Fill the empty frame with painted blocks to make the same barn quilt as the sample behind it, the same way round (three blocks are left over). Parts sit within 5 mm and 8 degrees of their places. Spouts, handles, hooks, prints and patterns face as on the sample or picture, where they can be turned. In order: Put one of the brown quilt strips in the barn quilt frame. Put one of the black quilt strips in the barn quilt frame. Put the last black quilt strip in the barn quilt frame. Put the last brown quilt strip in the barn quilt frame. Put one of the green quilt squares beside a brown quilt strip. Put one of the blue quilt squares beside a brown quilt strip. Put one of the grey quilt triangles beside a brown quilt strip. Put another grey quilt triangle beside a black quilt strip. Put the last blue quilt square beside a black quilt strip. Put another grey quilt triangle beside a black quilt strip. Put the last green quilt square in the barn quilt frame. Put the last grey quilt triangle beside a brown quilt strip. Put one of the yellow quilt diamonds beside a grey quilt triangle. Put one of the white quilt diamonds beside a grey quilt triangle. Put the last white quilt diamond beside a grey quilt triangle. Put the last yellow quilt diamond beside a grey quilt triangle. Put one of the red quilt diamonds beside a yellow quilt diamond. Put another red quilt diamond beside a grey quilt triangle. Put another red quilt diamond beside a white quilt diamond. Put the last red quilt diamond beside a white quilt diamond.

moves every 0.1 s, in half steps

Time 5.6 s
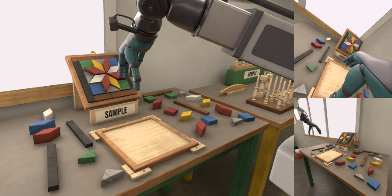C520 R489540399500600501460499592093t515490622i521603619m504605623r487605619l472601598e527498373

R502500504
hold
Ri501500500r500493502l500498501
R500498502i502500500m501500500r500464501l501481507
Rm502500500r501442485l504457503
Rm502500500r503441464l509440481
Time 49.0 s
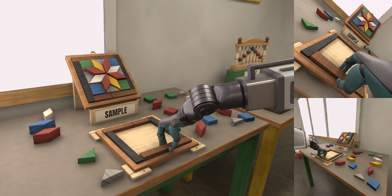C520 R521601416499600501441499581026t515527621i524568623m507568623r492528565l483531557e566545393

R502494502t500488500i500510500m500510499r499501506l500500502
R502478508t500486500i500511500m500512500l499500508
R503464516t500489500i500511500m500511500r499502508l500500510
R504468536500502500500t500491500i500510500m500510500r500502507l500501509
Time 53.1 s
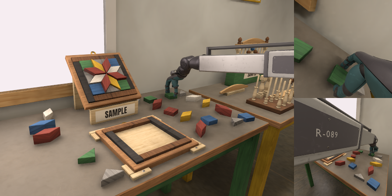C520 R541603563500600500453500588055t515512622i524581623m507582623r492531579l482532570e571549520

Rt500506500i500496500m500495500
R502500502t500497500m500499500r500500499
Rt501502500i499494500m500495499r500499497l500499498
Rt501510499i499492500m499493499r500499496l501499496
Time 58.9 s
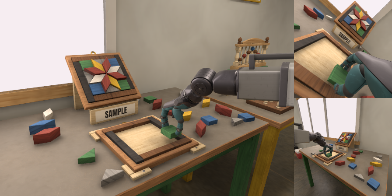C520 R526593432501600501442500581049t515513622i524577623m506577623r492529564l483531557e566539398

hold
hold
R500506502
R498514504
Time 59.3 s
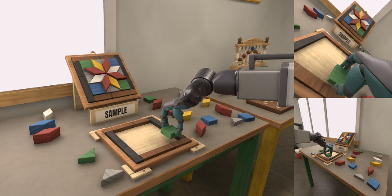C520 R526594432501600501442500581049t515513622i524577623m506577623r492529564l483531557e565539398

R498520504500502498500
R500522502
R502520502
R502516502
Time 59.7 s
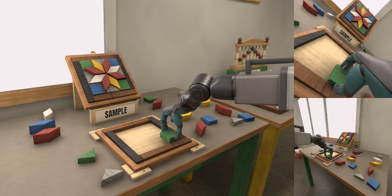C520 R526598432502600501443500582049t515513622i524577623m506577623r492529564l483531557e564543398

R500508502
R500502502
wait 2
R504502502t501508499i499495500m500495499
R506502500t499500500i500499500m500499500r500500499
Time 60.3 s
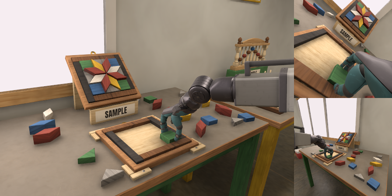C520 R526599432502600501443500582049t515513622i524577623m507578623r492529564l483531557e565544398

R506502500t500499500i500501500m500501500r500500499
R506502500r499500500
Rt500499500m500501500r499500500
Rt499498500i500501500r500500499
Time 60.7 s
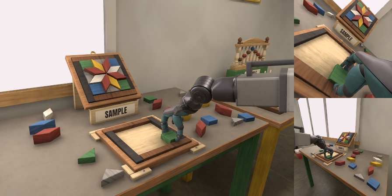C520 R527599432502600501443500582052t515512622i524579623m507580623r492529565l483531557e565544398

R502500502t499494500i500505500m500505500r500500501l500500501
R502496502t499490500i500509500m500510500r500500503l500500502
R506480506t500487499i500511499m500511499r499502509l500500509
R512464509t500492500i500509499m500510500l500500506
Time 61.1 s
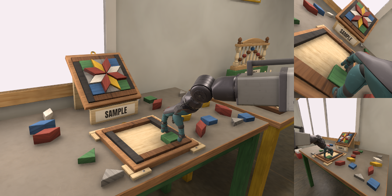C520 R527598432502600501443500582072t515502622i524588623m507589623r492529569l483531560e566542398

R531466521500502500500t500498500m500505500r499501506l499501508
R550480534500504500500t500502500r500501503l500501505
R568488545500504500500r500501503l500501506
R582492554500504500500r500501503l500501502
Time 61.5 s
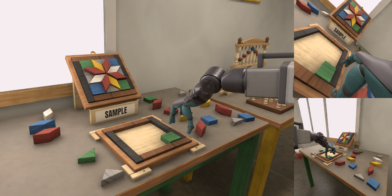C520 R537592439502600501444500583078t515501622i524593622m507594623r492531576l482531568e575538402

R589496558500506500500l500501502
R589496560500506500500l500501502
R589496560500506500500
R591498560500506500500
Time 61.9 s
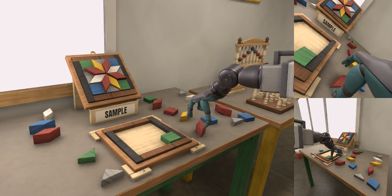C520 R557591451501600500448500585078t515501622i524593622m507594623r491532579l482532570e591537411

R591500560500506500500
R589500558502508500500
R591500560502508498500
R591500558500506498500
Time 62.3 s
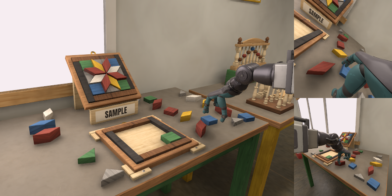C520 R576591464501600500452500588078t515501622i524593622m507594623r491532579l482532571e606537420

R589502558500506500500
R589504560500506500500
R591504560500506498500
R591504560500506498500
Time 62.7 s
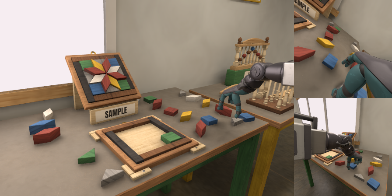C520 R596592476501600500456501590078t515501622i524593622m507594623r491532579l482532571e621537430

R589506558502506500500
R589508558502506500500
R584514554500506498500
R574520549500506498500
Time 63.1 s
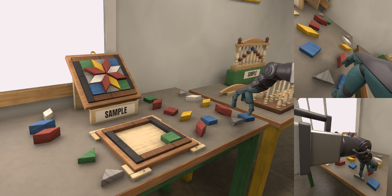C520 R616594488500600500460500592078t515501622i524593622m507594623r491532579l482532571e635539441

R558522540
R541522528500504500500
R521514515
hold
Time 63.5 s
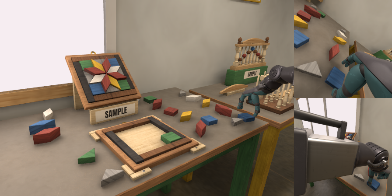C520 R625598495500600500462500593078t515501622i524593622m507594623r491532579l482532571e642542446

R500500500
hold
R500504502t500501500i499498500m500499499
R500516502t500505500i499495501m500496500
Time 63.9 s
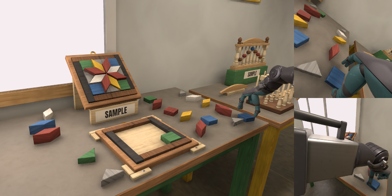C520 R625598495500600500462500593077t515501622i524593622m507593623r491532579l482532571e642543446

R498526500t500508500i500492501m500492500
R498526500t500510500i500490500m500490500
R500522500t500510500i500489500m500489500
Rt500507500i500496500m500495500
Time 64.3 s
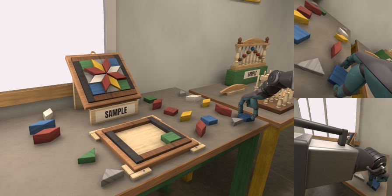C520 R625603494500600500462500593055t515512622i524581623m507583623r491532579l482532571e642547446

Rt500506500i500496500m500495500
Rt500497500m500499500r500500499
R500502502t501502500i500494500m499495499r500499496l501499498
Rt501509499i499492500m499493499l501499496
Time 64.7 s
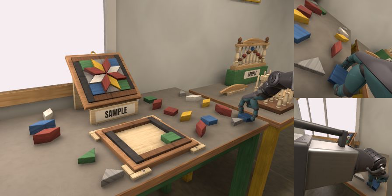C520 R625604494500600500462500593052t515512622i524578623m506579623r491531578l482532570e642547446

Rt501512499i499494500m500494499r500499496l502499496
Rt501516497i499490499m500491498r500499496l502500496
Rt501516497i500489499m500490498r500499496l502500496
Rr500499496l501499496
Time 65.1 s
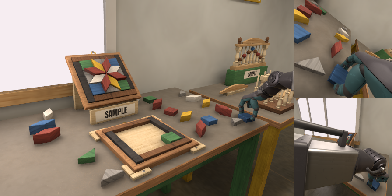C520 R625604494500600500462500593049t515513622i524577623m506578623r492530573l483531564e642547446

Rr500499496l501499496
Ri499490499r500499496l500499496
Rr500499496
Rr500499496l500500498
R498502502t501515497r500500496
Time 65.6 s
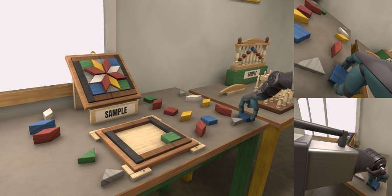C520 R625604494500600500462500593049t515513622i524577623m506577623r492528567l483530558e642547446

hold
Rr500500497l500501499
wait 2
R498478500t501514497m500491498r500501497
R496456498
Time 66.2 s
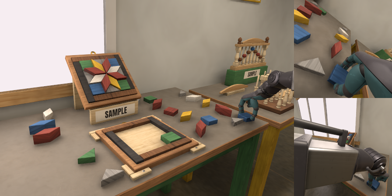C520 R625602494500600500462500593049t515513622i524577623m507577623r492529565l483531556e642546446

R483446489500498500500
R465446478500496500500
R442460464500494500500
R422480453500494500500
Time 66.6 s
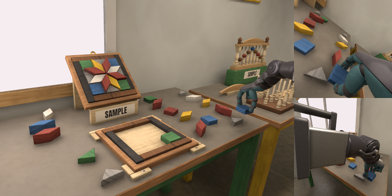C520 R617591489501600500460500592049t515513622i524577623m507577623r492529564l483531556e636537441

R414490446500494500500
R411494442500492500500
R411496442500492500500
R411498444498494502500
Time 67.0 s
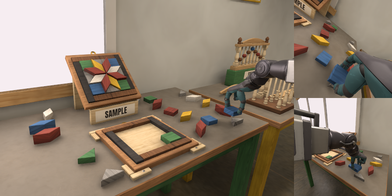C520 R598589477502600501455500589049t515513622i524577623m507577623r492529564l483531556e622535430

R411498444498494502500
R411498444500494500500
R411498444500494500500
R411498444498494502500
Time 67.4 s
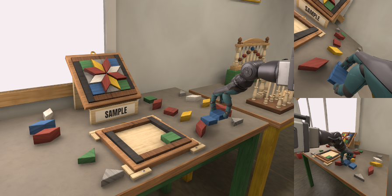C520 R578589464502600501452500587049t515513622i524577623m507577623r492529564l483531556e607535420

R411500444498494502500
R411500444498494502500
R411500444
R411500444500496502500
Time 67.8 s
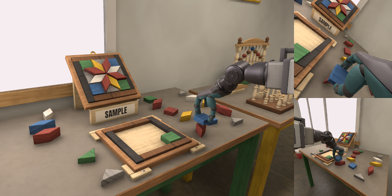C520 R558589451501600501449500586049t515513622i524577623m507577623r492529564l483531556e592535411

R411502444500494502500
R412502446
R412504446498496500500
R413506444
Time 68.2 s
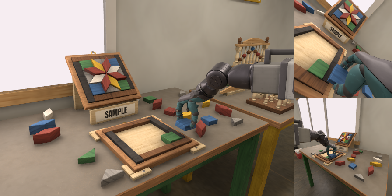C520 R538589439501600501446500584049t515513622i524577623m507577623r492529564l483531556e575535402

R413506444500496502500
R413506444
R414506446t500514498m499492499
R414508446498498500500
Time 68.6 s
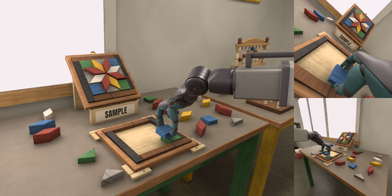C520 R518591426501600501445499583049t515513622i524577623m507578623r492529564l483531556e558537392

R418510448
R424512451t500513497i499491499
R440514463t500512498i499492499m500493499
R457512474t500511498m500494499
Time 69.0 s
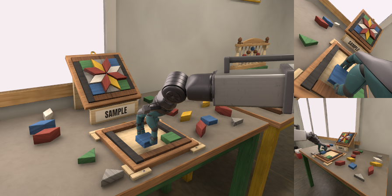C520 R502594415501600501444500583049t515513622i524577623m506578623r492529564l483531556e543539384

R477506487t500510498
hold
Rt501511498
Rm500493498
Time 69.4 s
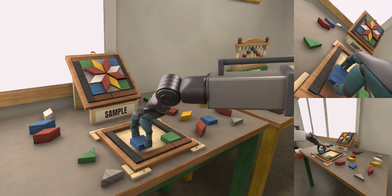C520 R499594413501600501444500583049t515513622i524577623m506578623r492529564l483531556e540540383

hold
hold
R502498504t500512498
Rt500513498i499491500m500492499
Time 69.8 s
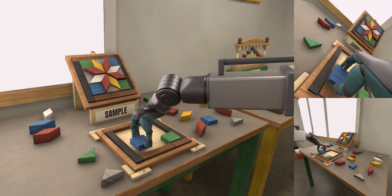C520 R499594413501600501444500583049t515513622i524577623m507578623r492529564l483531556e541540383

Rt500514497i499491499
hold
Rt501510498i499492499m500494499
Rt501509499i499493500
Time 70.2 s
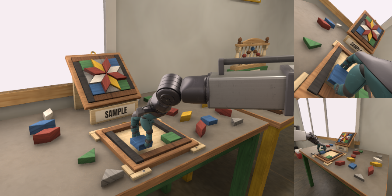C520 R499594413501600501444500583049t515513622i524577623m507578624r492529564l483531556e541540383

R502502502t501509498
R500506502t500510498i499492499
R500512502t500508499i499493499m499495499
R500516502t500506499i499494499m500496499r499500500l501500502
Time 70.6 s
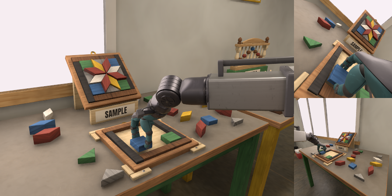C520 R499596413501600501444500583050t515513622i524577623m507578624r492529564l483531556e540541383

R502516502t500507499m500495499r499500501l501500504
R502514502t500512498i499492500m500493499l501500503
R500510504t501514497i499491499m500492498r500500499l501500501
Rt501515497
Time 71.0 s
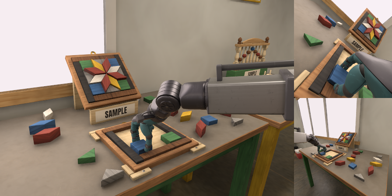C520 R499599414501600501444500583049t515513622i523577623m507577624r492529566l483531558e540544383

R502500502500500498500t500512498i500492499m500493498r500500497l501500499
Rt500511498
Rt500512498
R500500500t500506499i499496500m500496499r500500499
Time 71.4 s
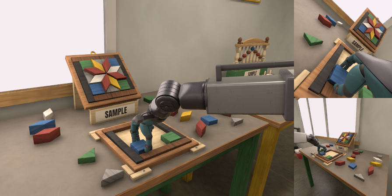C520 R499599414502600501444500583049t515513622i524577623m507578623r492529564l483531557e540544383

R502502496t501500500i499500500m499500500r500500501l500500501
R502502494t500499500i499500500m500501500
R504502494i500501500
R502502496t500499500
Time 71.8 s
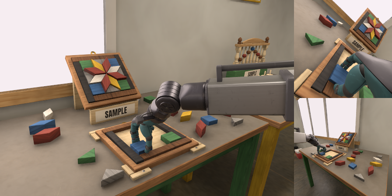C520 R499599412502600501444500583052t515512622i523579623m507580623r492529565l483531557e540544382

Rt500498500i500501500m500501500
R502500502t501494500i500505500m500505500l500500501
R502498502t501490500i500509500m500510500r499501505l500501504
R500486500t501490499r499501506l500500508
